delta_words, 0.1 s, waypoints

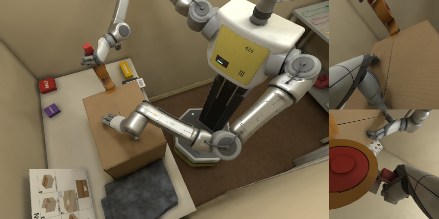R -365 632 599, -97 16 -18, 19 3 -98, 0, tips 22 61 116, 20 39 73, 5 40 72, -12 40 67. L -182 851 365, 0 100 -1, 85 0 -52, 104, tips 6 40 114, 24 -142 112, 7 -143 112, -11 -143 108. Base. Camera 1886, 2 87 49, 100 -2 0

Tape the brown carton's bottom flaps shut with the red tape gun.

R right 14 down 9 near 27 tipnear 4 cw 2 open 1t504516489i502510485m501512499r501505487 L left 2 down 6 near 1 tipaway 0t500498502i501500500m501501501r500500500 B500500500
